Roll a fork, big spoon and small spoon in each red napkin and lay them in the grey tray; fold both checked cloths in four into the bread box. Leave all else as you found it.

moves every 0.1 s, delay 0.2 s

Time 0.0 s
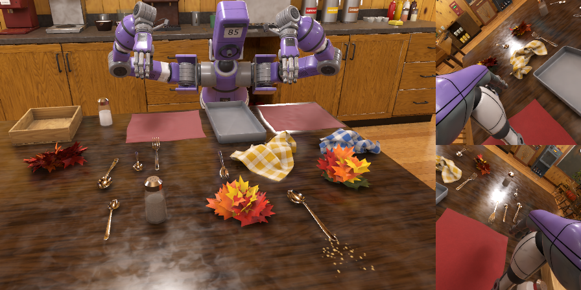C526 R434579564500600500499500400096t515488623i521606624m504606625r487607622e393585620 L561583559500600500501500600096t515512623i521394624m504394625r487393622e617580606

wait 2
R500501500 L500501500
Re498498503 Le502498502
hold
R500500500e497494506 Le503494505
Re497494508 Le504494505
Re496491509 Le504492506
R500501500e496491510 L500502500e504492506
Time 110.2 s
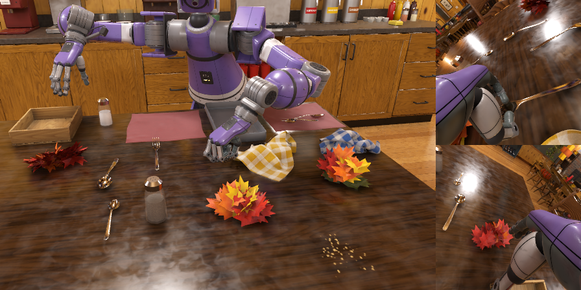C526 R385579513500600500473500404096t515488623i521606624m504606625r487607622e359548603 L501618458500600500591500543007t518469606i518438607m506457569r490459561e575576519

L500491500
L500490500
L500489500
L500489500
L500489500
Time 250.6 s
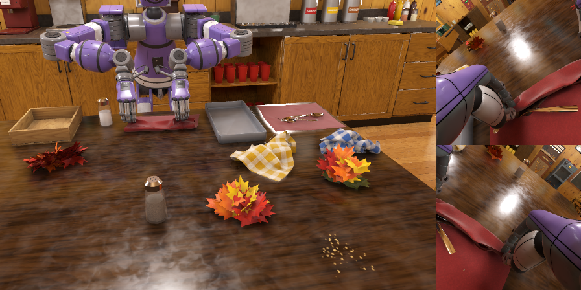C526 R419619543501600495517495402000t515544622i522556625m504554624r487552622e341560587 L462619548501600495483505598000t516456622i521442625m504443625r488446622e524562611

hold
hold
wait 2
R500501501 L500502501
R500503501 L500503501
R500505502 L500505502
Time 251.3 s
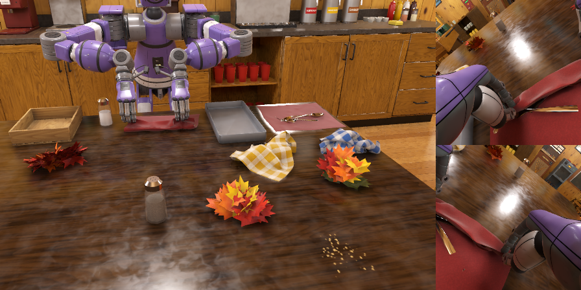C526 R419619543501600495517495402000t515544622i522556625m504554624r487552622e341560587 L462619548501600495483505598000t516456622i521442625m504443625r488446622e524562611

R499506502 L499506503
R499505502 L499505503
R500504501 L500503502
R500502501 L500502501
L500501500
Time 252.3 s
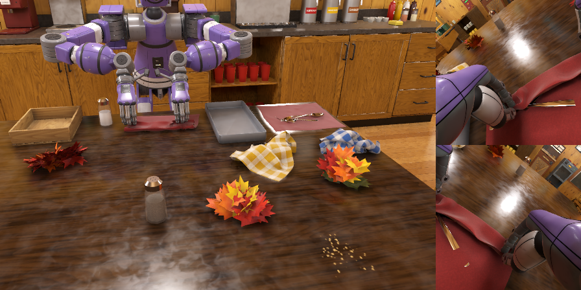C526 R419622544501600495517495402000t515544622i522556625m504554624r487552622e341562588 L462621549501600495483505598000t516456622i521442625m504443625r488446622e524563611

hold
Rt502510496i499493497m501499499r500503500 Lt500490496i499507497m500502498r500498500
Rt501495501i499504500m500508501r500511501 Lt499505500i500497500m500494500r500491500
Rt500480503i499515501m500513501r500516500 Lt499520503i500487501m500487501r500481500
Rt500475503i500518501m500518502r500519500 Lt499524503i500484501m500486501r500486500
Rm500513501r500512499 Lt499520502i500487501m500488501r500491500
Rr500507499 Lt500509500r500494500
Lt500503500
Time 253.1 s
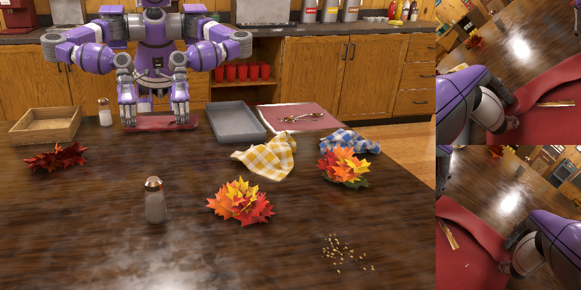C526 R419621544501600495517495402030t515525625i521571625m504570625r487570622e341562588 L462621549501600495483505598031t515475624i521429625m504430625r488430622e524563611

hold
hold
hold
hold
hold
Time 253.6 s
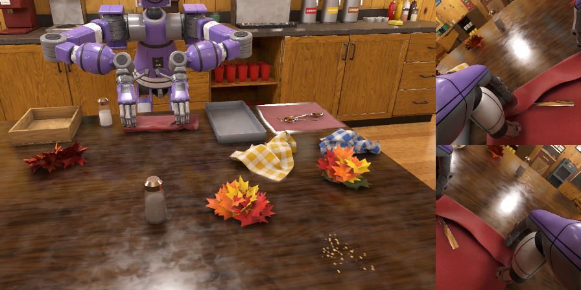C526 R419621544501600495517495402040t514519625i521574625m504574626r487574621e341562588 L462621549501600495483505598040t515481624i521426626m504425626r488425622e524563611

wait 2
R500498501 L500498501
R500495502 L500495502
R500490503 L501490504
R500486506 L501487506
R500485509 L502485509
R501487512 L503486512
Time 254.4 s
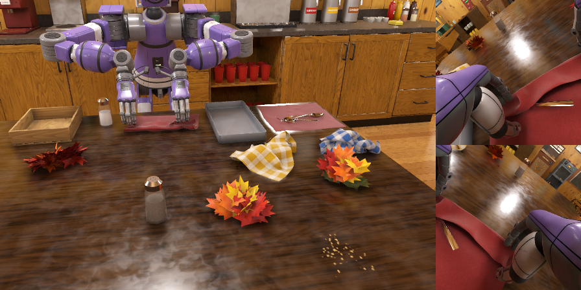C526 R419618545501600495517495402040t514519625i521574625m504574626r487574621e341561588 L462619550501600495483505598040t515481624i521426626m504425626r488425622e524563612

R502491515e499493500 L504490515e509492506
R503494518 L506495517
R503497521 L507498520
R503499522 L507499521
R504501522 L508500522
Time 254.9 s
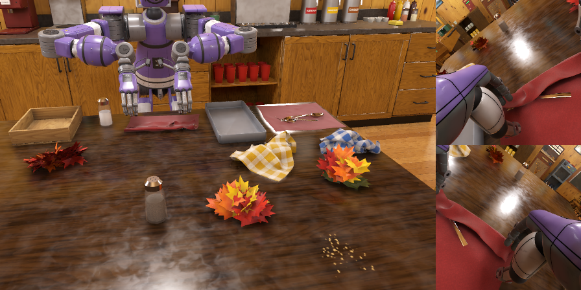C526 R420613553501600495517495402040t514519625i521574625m504574626r487574621e340558588 L464613558501600494483506598040t515481624i521426626m504425626r488425622e528559615

R504501522500500500500 L508500521
R503500520 L507501519
R503500517e505498497 L506500516
R502500512 L504500511e507497507
R502500507 L502500507e504498504
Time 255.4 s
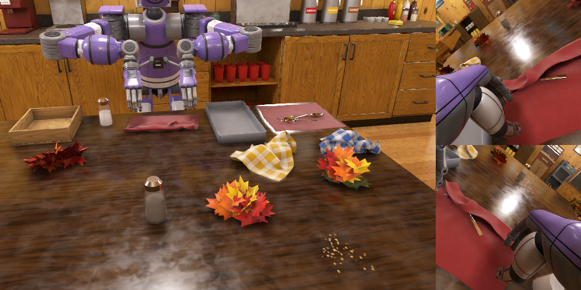C526 R422613563501600495517494402040t514519625i521574625m504574626r487574621e341560587 L468613568501600494483506598040t515481624i521426626m504425626r488425622e534560621

R500500503 L501500503e502498502
hold
L500500500
hold
hold
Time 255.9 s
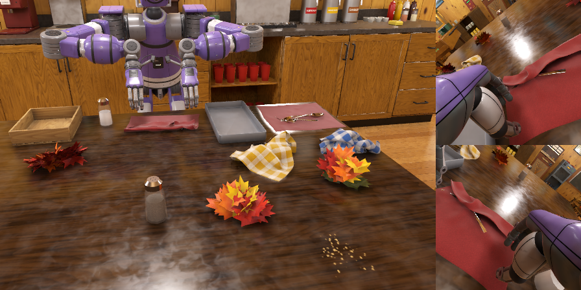C526 R422613567501600495517495402040t514519625i521574625m504574626r487574621e342559587 L469613571501600495483505598040t515481624i521426626m504425626r488425622e536559623

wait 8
R500504501 L500504500
R500509502 L500509501
R500515504 L500515501
R500518504 L500518501
R499518504 L500518501
R499516503 L499516502
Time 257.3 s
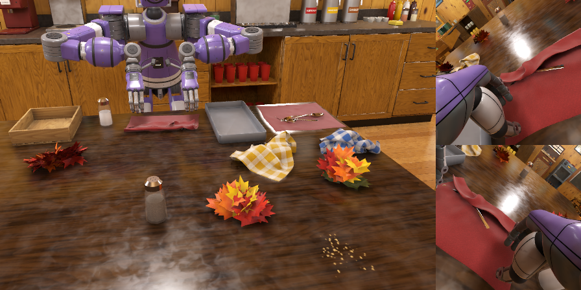C526 R422618568501600495517495402040t514519625i521574625m504574626r487574621e342561587 L469618571501600495483505598040t515481624i521426626m504425626r488425622e536561623

R500513502 L499513501
R500510501 L500510500
R500507500 L501506500
R500504500 L500504500
R500502500 L500503500
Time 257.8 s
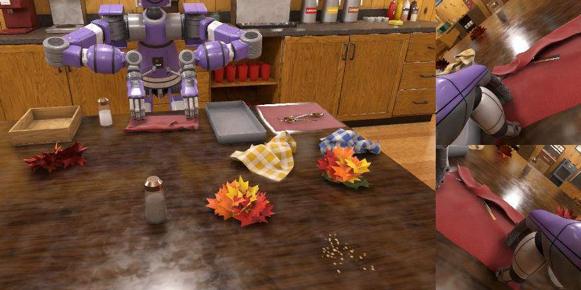C526 R422625569501600495517495402040t514519625i521574625m504574626r487574621e343566587 L469625572501600495483505598040t515481624i521426626m504425626r488425622e535566624

Rt501500500 Le500498499
hold
hold
hold
Rt501500500
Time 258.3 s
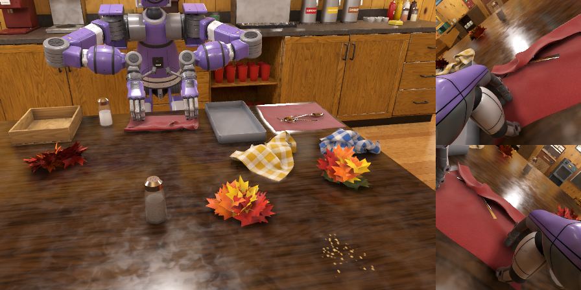C526 R422625569501600495517495402040t514519624i521574625m504574626r487574621e343567588 L469625572501600495483505598040t515480624i521426626m504425626r488425622e535565623

Lt501501500
hold
Rt502500500
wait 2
R500502500
Rt501502500i500499500m500499500r500497500 Lt501500500i500501500m500501500r500504500
Rt501506499i500496499m500498499r500494500 Lt501495499i500504499m500502499r500507500
Rt501511498i500493499m500496499 Lt500497500i500503500m500503500r500503500
Rt502518496i499490498m500495498 Lt500495500i500503500m500502500r500504500
Rt502518496i499490498m500494499r500498500 Lt500501501i500500501r500499500
Rt499493502i500503501m500501501r500503500 Lt500498500i500502500m500501500r500501500
R500501500t499489504i501505502m500501502r500501500 Lt501491499i500506499m500504499r500504500
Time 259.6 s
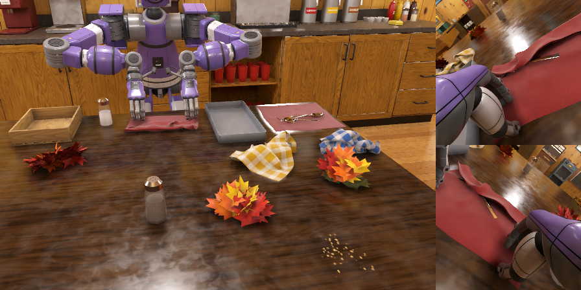C526 R422626569501600495517495402025t516529622i521568624m504570624r487569621e343567588 L469625572501600495483505598035t515478624i521429625m504428625r488430622e535565623

R500502500t499488503 Lt500498500i500501500m500502500r500500499
R500504500t499496501r500497500 L501501500t500496500i500503500r500505500
R500504500t499496501i500499500m500498500r500498500 Lt500502501i500499501r500499500
R500503501t500497501r500497500 L500502500i500501500r500503500
Rt500503500i499496499m500497499r500495500 Lt500494499i500505499m500503499r500504500
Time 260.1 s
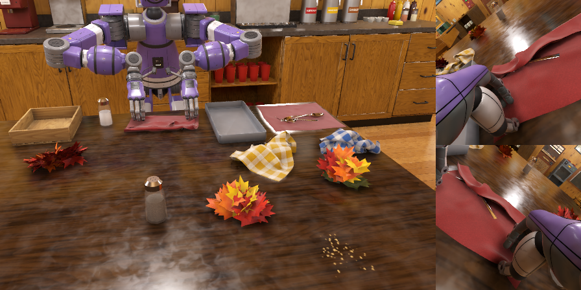C526 R422626569501600495517494402025t515529623i521569625m504570626r487569621e343567588 L469625572501600495483505598027t515473624i521432625m504430625r487432622e535565623

R500502500t501510497i499492498m500496498 Lt500499500i500501499m500504500r500500499
R500502500t501514496i500490497m500495498 Lt501495499i500504499m500501500r500503500
Rt501510498i500495499m500497499r500498500 Lt501491498i500506499m500502500
R500501500t501509497i500495499m500497499 Lt502484495i500510497m500503498r500503500
R500501500t499488504i500506502m500502501r500502500 Lt501483495i499510497m500505498r500503500
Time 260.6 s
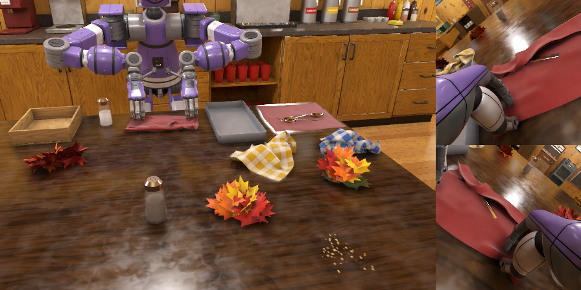C526 R422626569501600495517495402010t516538621i521561624m504565624r487563621e343567588 L469625572501600495483505598022t515471624i521435625m504433625r487435621e535566623

R500502500i500505502m500501502 Lt501490497m500504499
R500502500t499487504i500507502 L500501500t500498500i500503500r500502500
R499504501t499488503i500503501 L500503499t500501501i500502501r500502500
R499504501t499488503i500501501 Lt500503502i500501501m500500501r500503500
R499503501t499487503 L501503500t499505502i500500501
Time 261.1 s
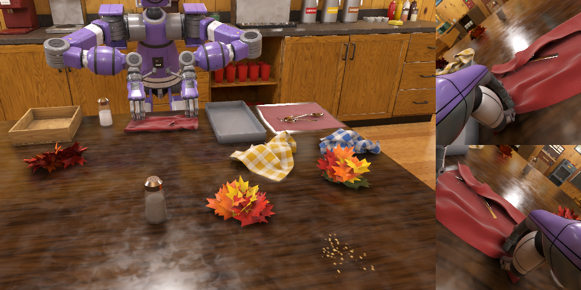C526 R422626568501600494517494402011t516537622i521564625m504564625r487565621e343567588 L469626572501600495483505598002t516458620i520444623m504438623r487440622e535566623

Rt499493502i500499500r500497500
Rt499500500i500497499m500498499r500494500 Lt500505502i500497501r500499500
Rt500505499i500495498m500497499 Lt500507502i500494501m500499501r500496500
R499503501t500505499m500497499 L500502501t500508502i500493501r500495500
R500502500t500508498i500495499m500497499 Lt500506502i500496501m500501501r500497500
